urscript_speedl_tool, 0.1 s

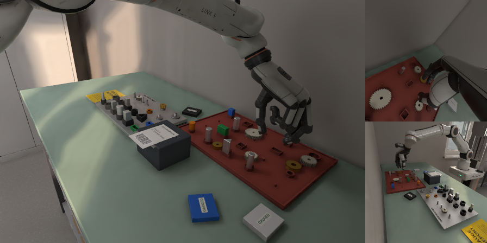R 265 301 529, -1 100 1, 84 1 -54, 44, tips 22 33 176, 34 99 178, 9 99 178, -14 57 94, -30 55 84. Base. Camera 394, 2 46 89, 100 -3 0

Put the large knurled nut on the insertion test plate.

speedl(in_tool([-0.013, 0.148, -0.001, -0.05, 0.02, 0.48]), a=5)
rq_move(171)
set_thumb([0.000, 0.000, 0.000])
set_index([0.000, 0.000, 0.000])
set_middle([0.000, 0.000, 0.000])
set_ring([0.000, 0.000, 0.000])
set_little([0.000, 0.000, 0.000])
set_base([0.000, 0.000, 0.00])
